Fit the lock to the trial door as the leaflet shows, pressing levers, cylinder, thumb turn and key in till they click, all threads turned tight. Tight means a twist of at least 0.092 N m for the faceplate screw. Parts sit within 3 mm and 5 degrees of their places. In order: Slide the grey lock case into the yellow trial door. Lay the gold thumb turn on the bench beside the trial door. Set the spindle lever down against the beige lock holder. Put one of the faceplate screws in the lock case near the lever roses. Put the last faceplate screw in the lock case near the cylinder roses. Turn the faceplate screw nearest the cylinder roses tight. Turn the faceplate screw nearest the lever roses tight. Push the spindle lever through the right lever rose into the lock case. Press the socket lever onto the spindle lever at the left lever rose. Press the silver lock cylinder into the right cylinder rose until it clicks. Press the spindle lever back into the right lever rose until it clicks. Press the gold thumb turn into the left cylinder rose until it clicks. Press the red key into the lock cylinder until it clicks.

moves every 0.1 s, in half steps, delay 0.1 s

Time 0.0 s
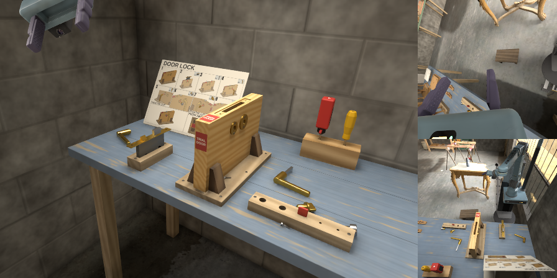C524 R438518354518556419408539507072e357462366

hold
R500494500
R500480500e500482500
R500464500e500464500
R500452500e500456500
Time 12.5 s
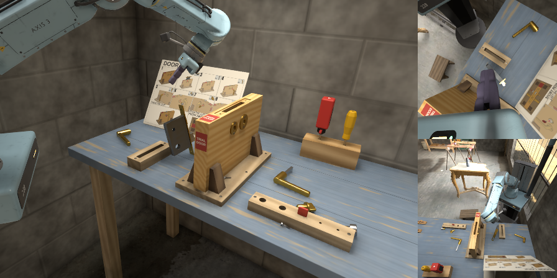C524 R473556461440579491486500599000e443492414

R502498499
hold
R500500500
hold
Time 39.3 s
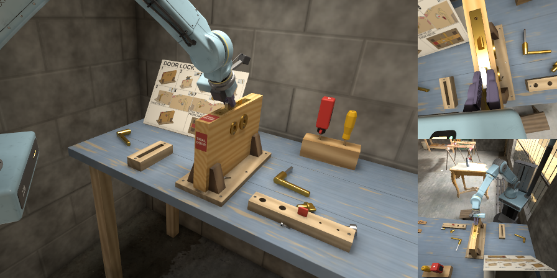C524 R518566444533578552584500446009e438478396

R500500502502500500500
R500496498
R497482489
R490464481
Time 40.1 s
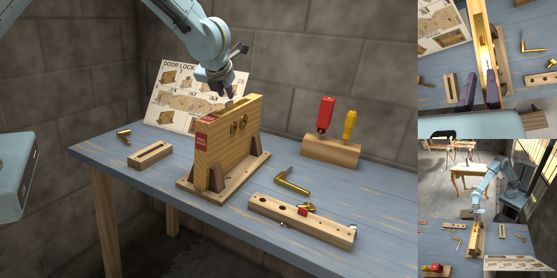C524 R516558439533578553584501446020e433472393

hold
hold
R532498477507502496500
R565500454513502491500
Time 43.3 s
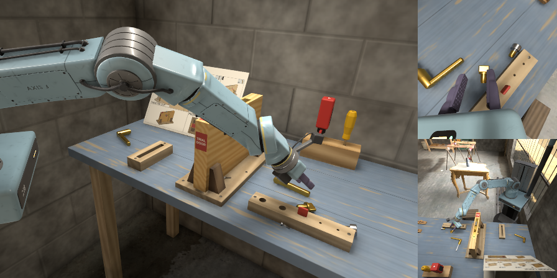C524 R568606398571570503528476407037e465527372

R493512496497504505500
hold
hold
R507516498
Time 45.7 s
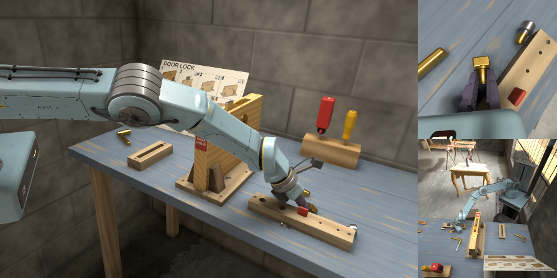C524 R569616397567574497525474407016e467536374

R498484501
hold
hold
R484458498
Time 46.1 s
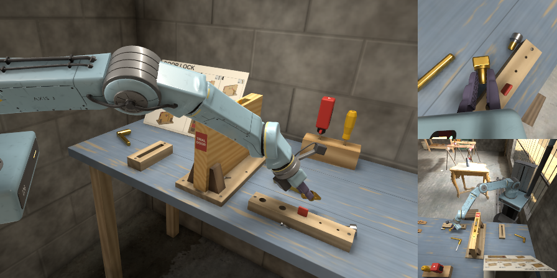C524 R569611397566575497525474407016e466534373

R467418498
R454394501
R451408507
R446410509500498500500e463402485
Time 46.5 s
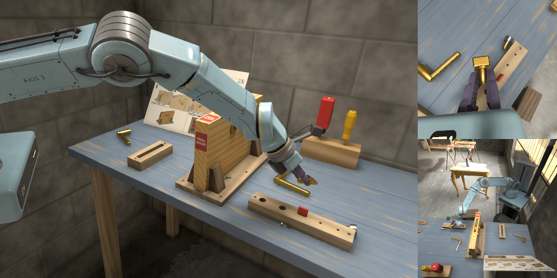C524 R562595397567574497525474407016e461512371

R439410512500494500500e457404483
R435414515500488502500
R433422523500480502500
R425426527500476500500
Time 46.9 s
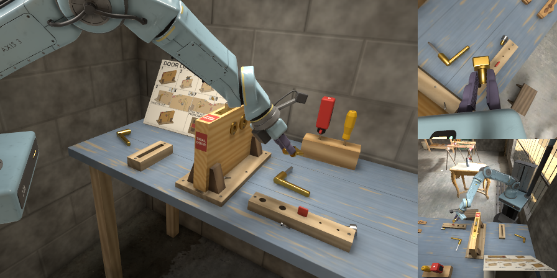C524 R551578400567575500530474408016e453497368

R421432530500474500500
R415440535500474500500
R413450536500472500500
R409458542500470500500e444444484
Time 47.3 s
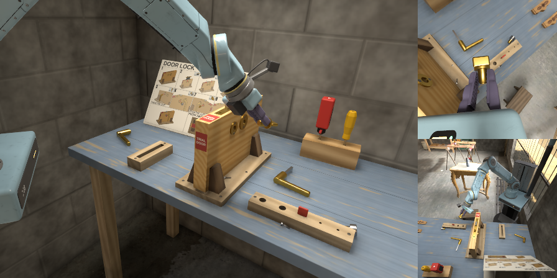C524 R534563406566574512546474415016e441480365

R406466547500470500500e447452489
R406480549500470500500
R402492554500468500500
R404506555500468500500
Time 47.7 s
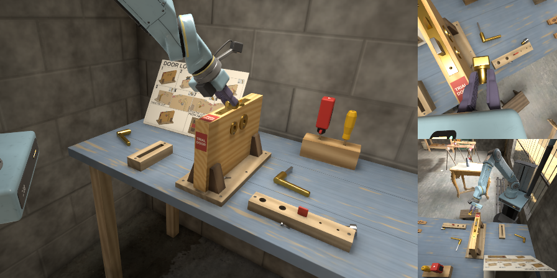C524 R512555417561574528565473429016e427467364

R406522557500468502500e497504468
R414538557500466502500e524528454
R422548557502466500500e542546455
R432560558502466499500
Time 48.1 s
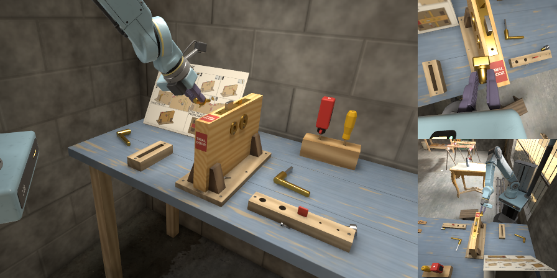C524 R495560427553575540579473445016e428469358

R442572554500468500500
R455582549500470500500
R466588545502472500500
R480594540502480500500
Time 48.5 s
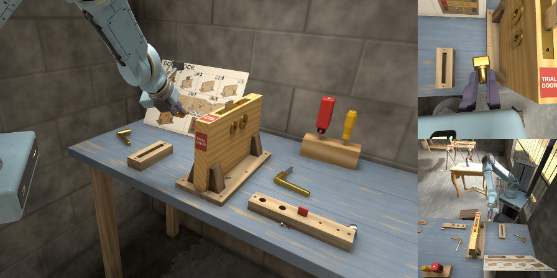C524 R482575439543574552590473465016e442484352

R491596535500490500500
R499598531500496500500e560616507
R508598525
R515600522
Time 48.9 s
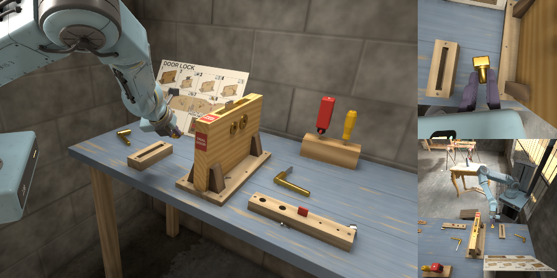C524 R479599448537574556593473474016e459515354

R518596519
R514574512
R505548503
R500526500
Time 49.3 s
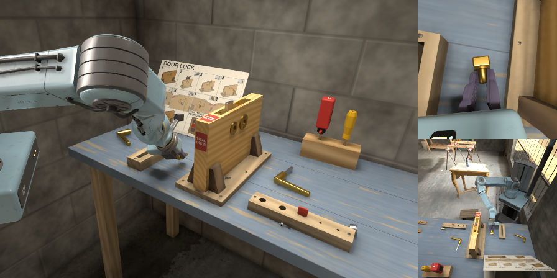C524 R482616451537574556593473474016e463529356

R500514498
R500506498
hold
hold
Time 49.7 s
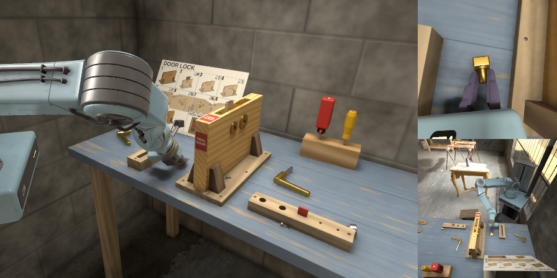C524 R482620451537574556593473474016e464533356

R500500500500500500510
R500500500500500500507
hold
hold
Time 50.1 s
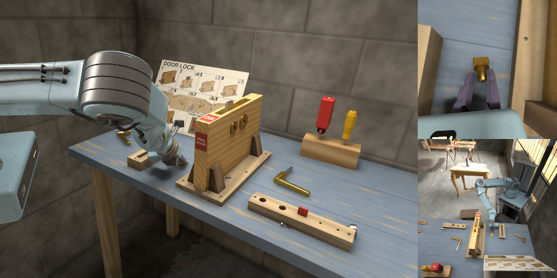C524 R482620451537574556593473474023e464533356

hold
R502498499
R501486494
R497468489
R491454487
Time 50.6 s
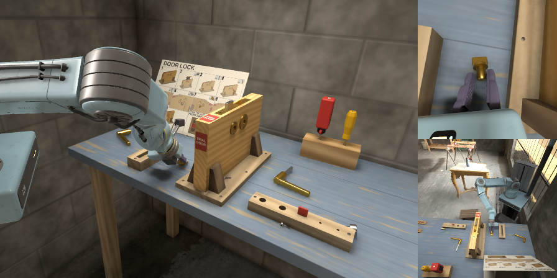C524 R482617450537574556593473474023e463530355

R491450487
R492462490
R497482495
hold
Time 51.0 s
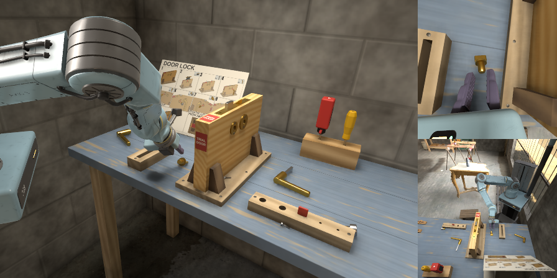C524 R481609448537574556593473474023e461521354

hold
hold
R506504508495504511507
R513506515490508524515
R516506520488508530500e491432586
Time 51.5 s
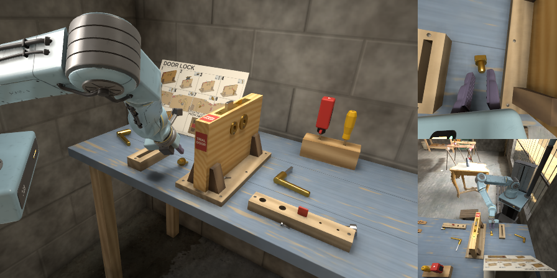C524 R482610449534577553594478472025e461515361

R516508518491508529516e487434596
R511508513493508521500e485448585
R508504510495506513500e486464565
R505506505496504509500e486474556
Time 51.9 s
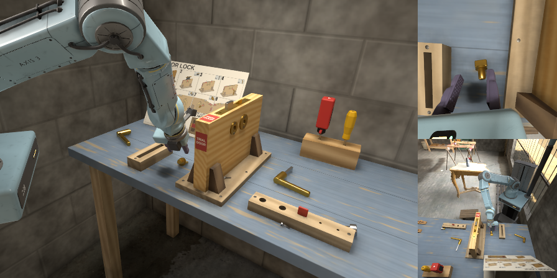C524 R485611452522586547594493468045e458505378

R499518506495502511500
R497520505495502513500
R509502506498504508500
R513488507e466470580
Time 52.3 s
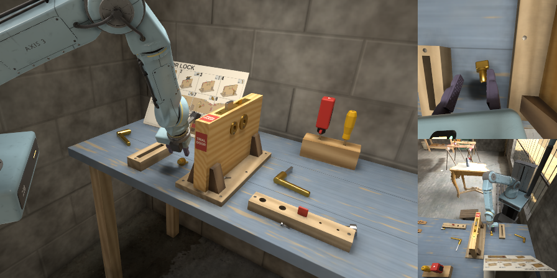C524 R485614454516589544594500466045e452497398

R506494499e482486541
Re495496511
hold
R500502500
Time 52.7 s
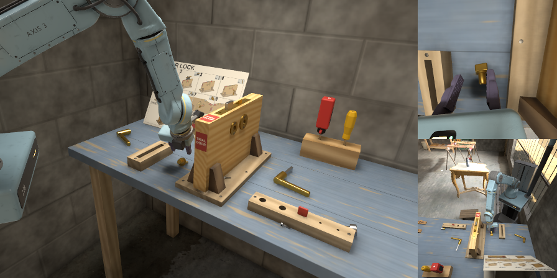C524 R486613454516588544594500465045e450495403

R499516504e515518481
R501534506500498500500e538546447
R503542505e548566429
R506540508502500499500e544568439
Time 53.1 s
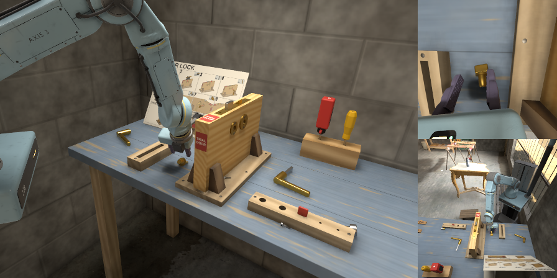C524 R487618455516589544594500466045e456503395

R500536508e534560455
R503528505e521544474
R501512504e509522488
R498506501e504510491
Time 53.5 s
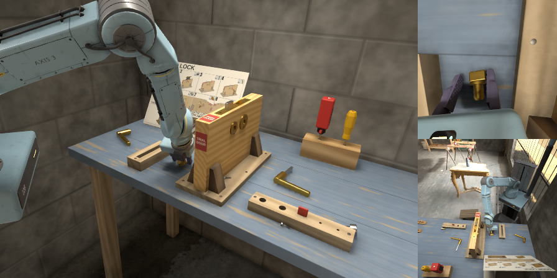C524 R487624456516588544594500466045e461513388

Re501504494
hold
hold
R498502501500500500460
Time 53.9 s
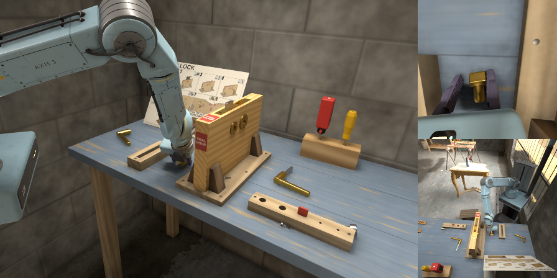C524 R487624456516588545594500466045e461513388

R498502501500500500460
R498502500500500500490
R500502500500500500463
R500502500
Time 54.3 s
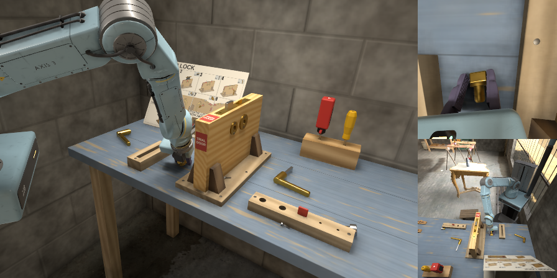C524 R487624456516588545594500466035e461514387

hold
hold
hold
hold
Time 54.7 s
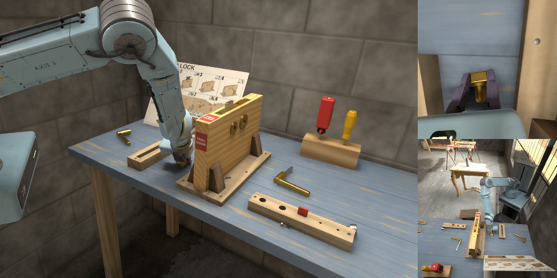C524 R487624456516588545594500466029e461514387

hold
R498494501509498498500
R500482502520498493500
R504476499529500491500
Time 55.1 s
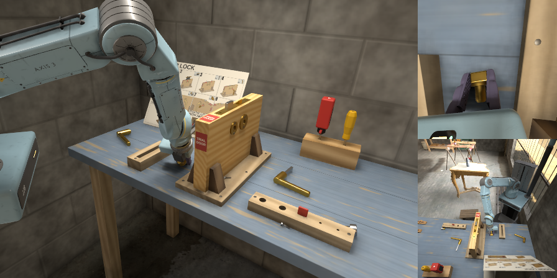C524 R486624457517586548594500466029e464520376

R502482500534500488500
R501492502536500486500
R504494501536500486500
R502494500531500489500
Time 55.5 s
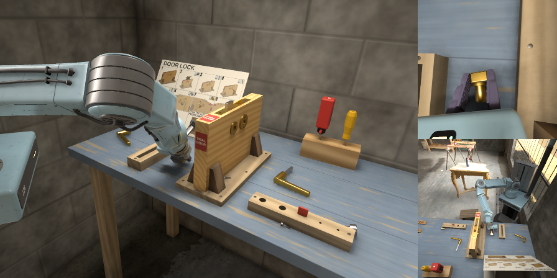C524 R486621457523572565594500466029e464538356

R500496500518500494500
hold
hold
hold
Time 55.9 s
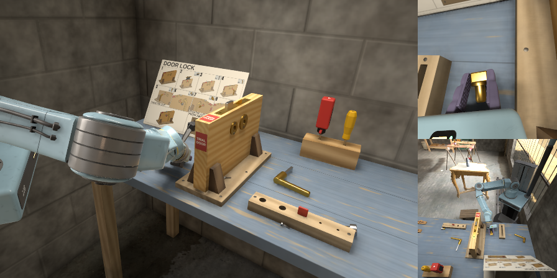C524 R487620457527561575594500466029e462553345

hold
R500508500503500497500
R500512500508500494500
R500512500
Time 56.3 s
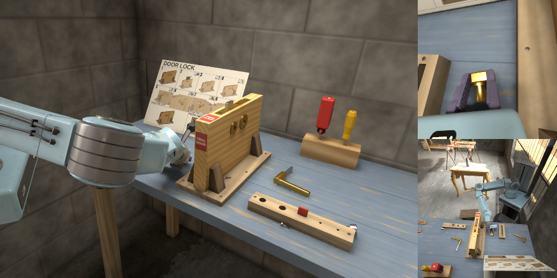C524 R486621457528559576594499466029e462555345

R500506500
R500504500500500498500
hold
R500500500
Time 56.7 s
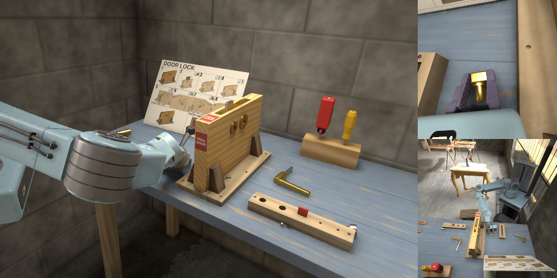C524 R486623457529557577594498466029e460561343

hold
R500500500500500500510
R500500500500500500509
hold
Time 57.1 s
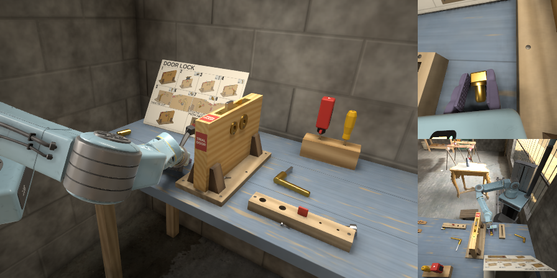C524 R486623457529557577594498466039e460561343

hold
hold
R504500499
R505496497
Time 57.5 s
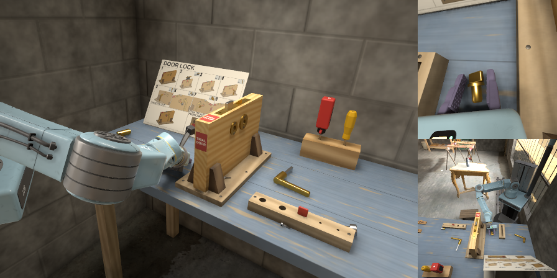C524 R487623457529557577594498466038e460561343

R500480492
R494462484
R493452480
R494454482
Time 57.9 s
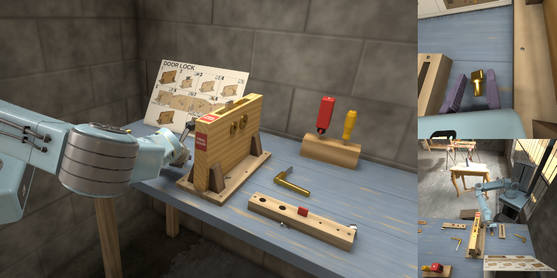C524 R486616454529557577594498466038e460554340

R495472488
hold
hold
hold
hold
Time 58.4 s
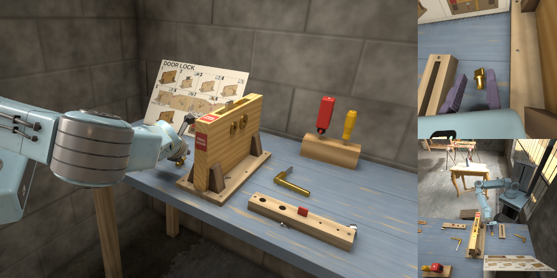C524 R486612452529557577594498466038e459550338

hold
R500498500
Re501492502
Re501494502
Re502500500
Re500498502
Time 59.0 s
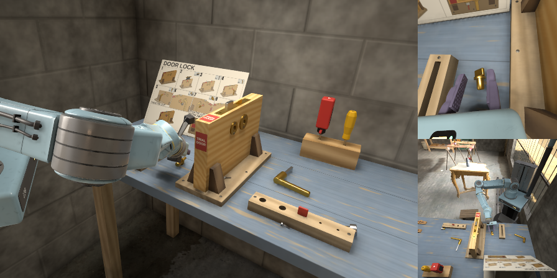C524 R486612453529557577594498466038e459550339

Re500498502
Re499498504
Re498496501
R500500502e497498503
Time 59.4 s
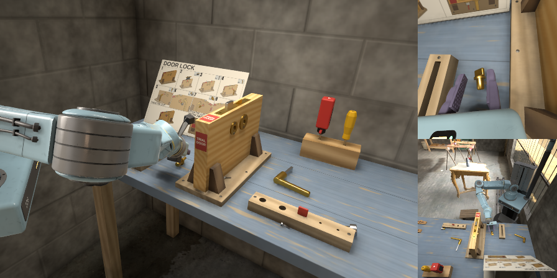C524 R486612452529557577594498466038e459549339

Re495498503
Re495496503
R498500500498500500500e493494502
Re493496502
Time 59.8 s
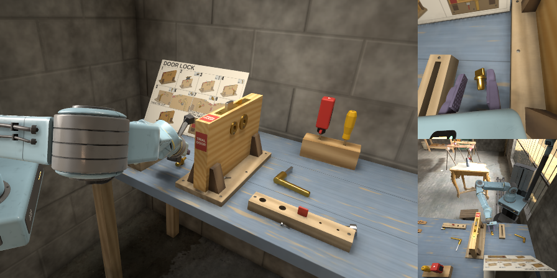C524 R486612453529557577594498466038e458549339

R500502500e495498503
Re496498501
hold
hold
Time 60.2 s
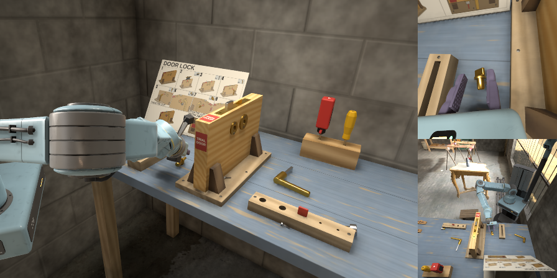C524 R486612453529558576594498466038e457548340

hold
hold
hold
hold
R499458487501504502500
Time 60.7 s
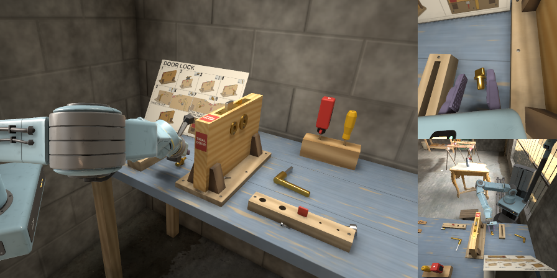C524 R486612453529558576594498466038e457548340

R498414475501506504500
R498396467501506504500
R506400468503508505500
R512408470503508505500
